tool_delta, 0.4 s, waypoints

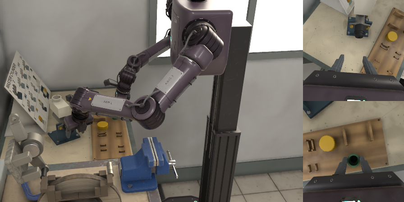R -161 1032 1692, -32 95 -2, -7 0 100, 38. L -303 950 1384, -27 88 39, 82 0 57, 56. Base. Camera 1880, 1 49 87, 100 -2 0

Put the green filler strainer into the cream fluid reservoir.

R501499501500500500490 L500500500500499499500 B500500500
